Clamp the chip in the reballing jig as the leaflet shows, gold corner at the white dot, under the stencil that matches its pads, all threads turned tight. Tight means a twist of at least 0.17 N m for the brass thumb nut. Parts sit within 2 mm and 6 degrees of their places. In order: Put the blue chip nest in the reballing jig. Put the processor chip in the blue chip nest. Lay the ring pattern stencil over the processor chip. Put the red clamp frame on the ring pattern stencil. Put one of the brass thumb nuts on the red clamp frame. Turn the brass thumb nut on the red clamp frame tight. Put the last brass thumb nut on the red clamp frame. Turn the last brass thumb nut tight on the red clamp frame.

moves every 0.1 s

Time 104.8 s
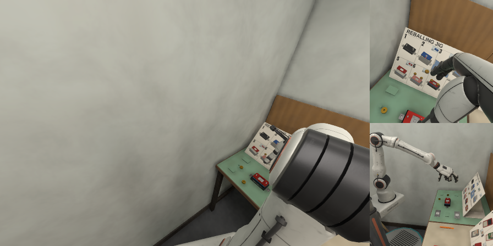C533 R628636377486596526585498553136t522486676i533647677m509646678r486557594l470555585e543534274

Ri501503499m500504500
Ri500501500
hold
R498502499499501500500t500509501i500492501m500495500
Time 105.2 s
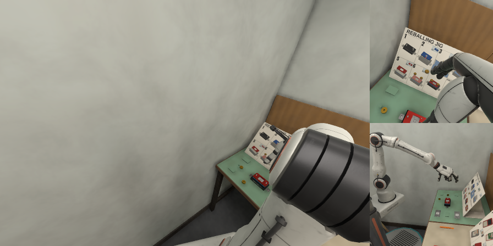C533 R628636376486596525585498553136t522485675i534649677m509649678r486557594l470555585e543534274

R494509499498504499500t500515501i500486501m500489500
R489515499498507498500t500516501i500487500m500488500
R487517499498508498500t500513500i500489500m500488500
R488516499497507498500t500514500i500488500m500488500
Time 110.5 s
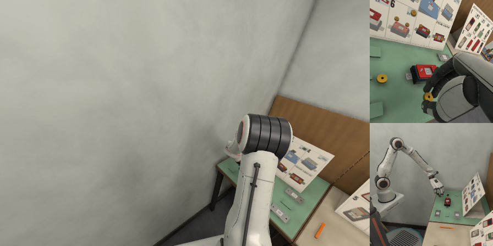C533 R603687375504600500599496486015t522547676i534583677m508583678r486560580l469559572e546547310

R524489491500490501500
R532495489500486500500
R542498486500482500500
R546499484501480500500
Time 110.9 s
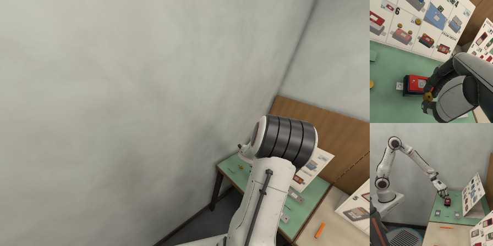C533 R616685371503600500600498506015t522547676i534583677m508583678r486560580l469560572e552544303

R546499483501479500500
R540499485501481499500
R529499489501487499500
R517499493501493499500
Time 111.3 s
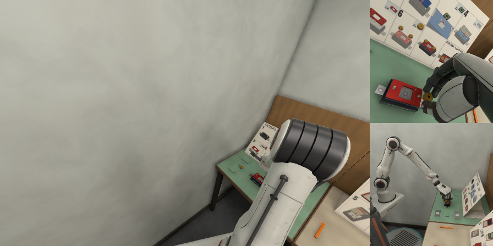C533 R634685365502600501594498534015t522547676i534583677m508583678r486560580l469560572e559544297

R507498497501497499500
R502498499
hold
R499499500500500499500
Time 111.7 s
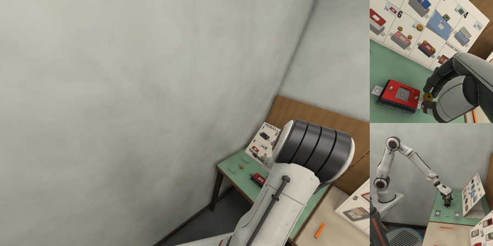C533 R635685364502600501593497536015t522547676i534583677m508583678r486560580l469560572e560544296

hold
hold
R496501505
R493503510
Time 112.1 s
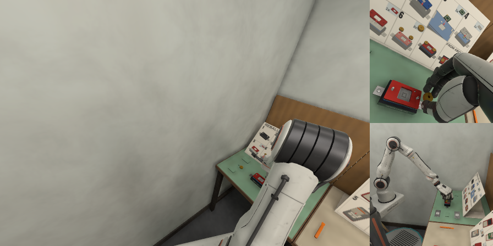C533 R634686366503600501593497536015t522547676i534583677m508583678r486560580l469560572e560544296

R493505511500500499500
R495505508
R497504504
R499504501
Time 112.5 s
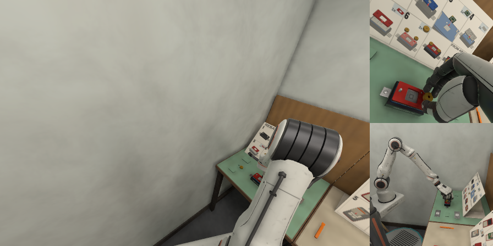C533 R632688369503600501593496536015t522547676i534583677m508583678r486560580l469560572e560545299

R499504499
R499504499
hold
hold
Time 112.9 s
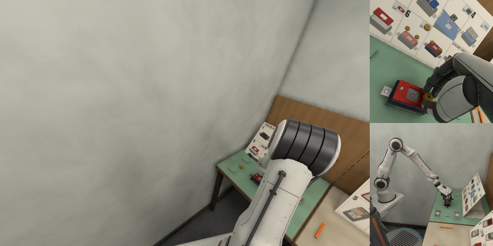C533 R632690369503600501593496536015t521547676i534583677m508583678r486560580l469560572e561546300

hold
R499500500
hold
R500499500501508500500
R500499500501521500500
R500499501500534500500
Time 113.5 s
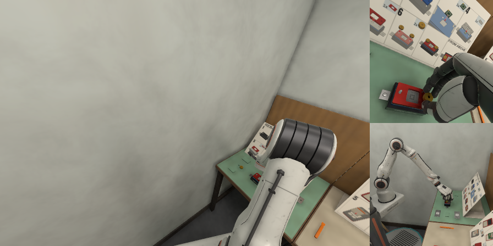C533 R633690369503600502598496522015t521547676i534583677m508583678r486560580l469560572e561547303

R500499501499544500500
R500499501499550500500
R500499501499552500500
R500499501499552500500
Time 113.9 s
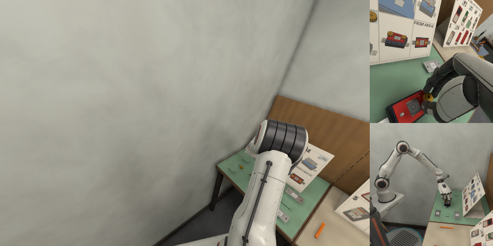C533 R633690369504600500588497452015t520546676i534582677m508583678r486560580l469560572e562556315

R500499501499553501500t503514496r500501499
R500499501499554501500
R500499501499555501500
R500499501500554501500
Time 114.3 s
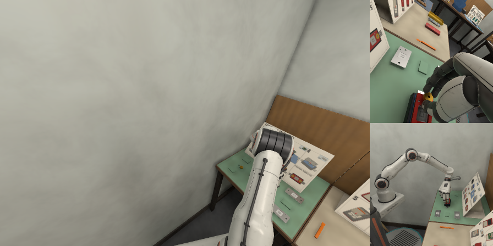C533 R633690369502600496524496403015t521547676i534583677m508584678r486561579l469560572e571574327

R501499500501553501500
R501499500501553501500
R500499499501554501500
R500499499501554501500
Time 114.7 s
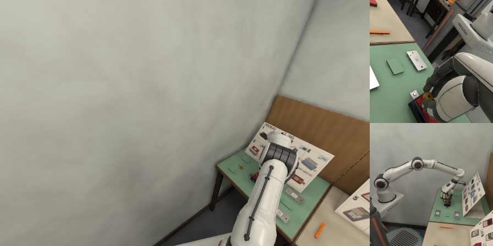C533 R633690369499600496445496416015t522548676i534584678m508584678r486561579l469560572e585591327

R500499499501551501500
R500498499501546501500
R499498499502532501500
R499498499502516500500
